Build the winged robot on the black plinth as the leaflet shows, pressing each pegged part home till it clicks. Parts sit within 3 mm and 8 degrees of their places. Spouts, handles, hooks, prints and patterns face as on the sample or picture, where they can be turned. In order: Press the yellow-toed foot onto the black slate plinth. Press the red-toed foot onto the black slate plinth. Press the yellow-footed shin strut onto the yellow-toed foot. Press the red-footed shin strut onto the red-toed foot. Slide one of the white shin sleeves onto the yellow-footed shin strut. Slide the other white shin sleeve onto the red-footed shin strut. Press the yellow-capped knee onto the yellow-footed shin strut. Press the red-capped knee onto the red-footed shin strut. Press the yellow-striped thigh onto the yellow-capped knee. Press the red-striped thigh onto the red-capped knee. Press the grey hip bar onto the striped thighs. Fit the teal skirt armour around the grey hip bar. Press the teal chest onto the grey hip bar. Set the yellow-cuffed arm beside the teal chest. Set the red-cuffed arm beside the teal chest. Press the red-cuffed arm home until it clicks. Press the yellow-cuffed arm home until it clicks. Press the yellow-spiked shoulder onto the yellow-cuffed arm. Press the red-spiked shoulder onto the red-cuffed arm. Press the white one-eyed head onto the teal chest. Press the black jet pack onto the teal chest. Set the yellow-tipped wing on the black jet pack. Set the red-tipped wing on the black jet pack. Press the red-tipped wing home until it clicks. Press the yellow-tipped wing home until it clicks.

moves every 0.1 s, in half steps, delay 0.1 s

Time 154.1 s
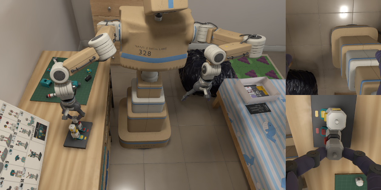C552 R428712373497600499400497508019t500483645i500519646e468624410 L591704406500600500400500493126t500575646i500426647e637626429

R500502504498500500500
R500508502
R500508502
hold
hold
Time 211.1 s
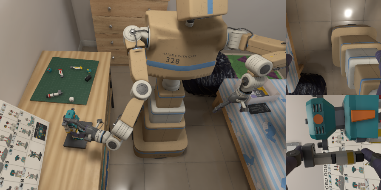C552 R428702354404502528499599488084t500449646i500551647e511670389 L628697384500600500400500493126t500575646i500426647e674618408

R499500510500502500500
R501502506
R500504504
R498504504
R498504504
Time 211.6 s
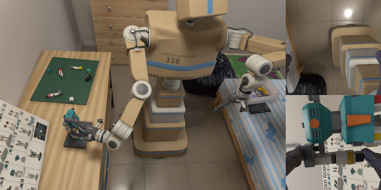C552 R428703355404502528499599488084t500449646i500551647e511671389 L628697384500600500400500493126t500575646i500426647e674618408

R500504504
R500502504
hold
hold
hold
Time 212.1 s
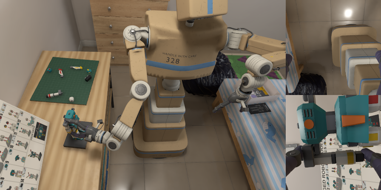C552 R428705355404502528499599488084t500449646i500551647e510671389 L628697384500600500400500493126t500575646i500426647e674618408

R500498504
Rt500541492i500441482
Rt500514500i500478499
Rt500499500i500501500
Rt500497500i500503500
Rt500496500i500504500
Rt500492500i500507500
Rt500492500i500507500
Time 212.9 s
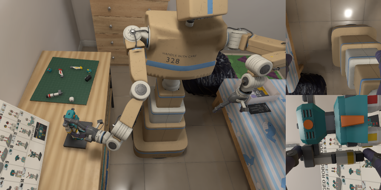C552 R428705355404502528499599488093t500445646i500555647e510671389 L628697384500600500400500493126t500575646i500426647e674618408

Rt500497500i500502500
hold
hold
Rt500501500
hold
hold
R499496506
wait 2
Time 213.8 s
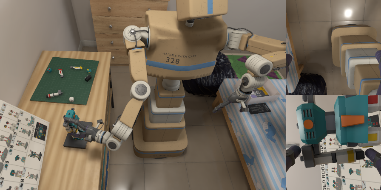C552 R428705355404503528499599488101t500441646i500559647e510671389 L628697384500600500400500493126t500575646i500426647e674618408

hold
R530496495
R557492489502500498500
R566476494511504491500
R553462512521510484500t500499500i500501500
R518464545532516475500
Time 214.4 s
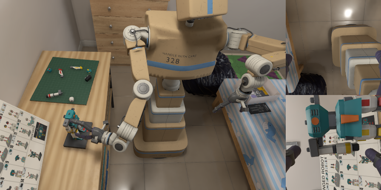C552 R437703353404504529502600491101t500441646i500559647e514668389 L628697384500600500400500493126t500575646i500426647e674618408

R486476575539520467500
R471484587539520463500e502484496
R467488583539518461500e488492495
R462490577537516459500e477494492
R458490576536514455500e473492490
